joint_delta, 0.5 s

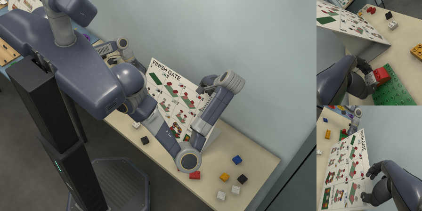R joints 77 53 -54 101 85 -102 -47, 404 -321 310, 0 0 -100, 50 87 0, 42, tips 15 18 124, 24 75 125, 6 75 125, -10 40 66, -22 39 59. L joints 53 25 -71 79 59 -79 -79, 409 116 44, -1 1 -100, 0 100 1, 26, tips 15 -25 124, 23 -66 125, 6 -66 125, -10 -42 56, -22 -42 51. Torso joints 684. Base. Camera -324 -727 1328, 44 41 -80, 68 -73 -1

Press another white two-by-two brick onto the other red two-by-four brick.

R497502500497499501500500t500500500i500500500m500500500r500500499l500500500 L490498503474502517484485t503469489i498515495m499516493r500500501l501501501 B500500500
